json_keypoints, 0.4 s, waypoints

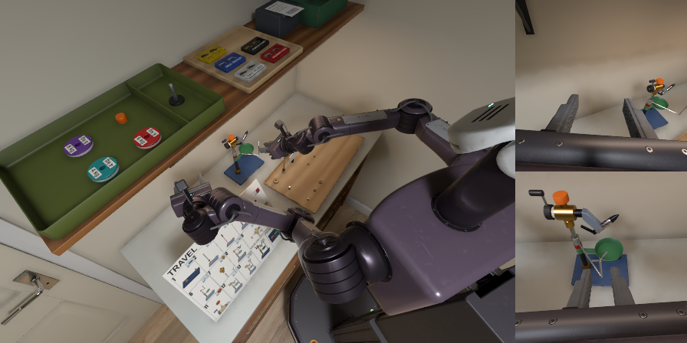R 626 122 222, 68 41 -61, 51 -86 0, 25. L 482 440 377, 94 -1 -35, -1 -100 0, 60. Base. Camera 15 390 988, 55 -20 -81, -41 -91 -5
{"right": {"points": [545.0, 73.0, 295.8, 614.6, 141.4, 222.4, 637.9, 102.5, 222.2]}, "left": {"points": [370.2, 440.7, 419.3, 482.1, 399.8, 376.7, 482.8, 480.2, 377.1]}, "base": [0.0, 0.0, 0.000]}

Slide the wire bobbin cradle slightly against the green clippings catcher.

{"right": {"points": [565.0, 85.1, 277.2, 637.2, 149.4, 203.9, 655.6, 118.7, 203.8]}, "left": {"points": [370.2, 441.0, 418.7, 482.1, 400.0, 376.1, 482.8, 480.5, 376.5]}}
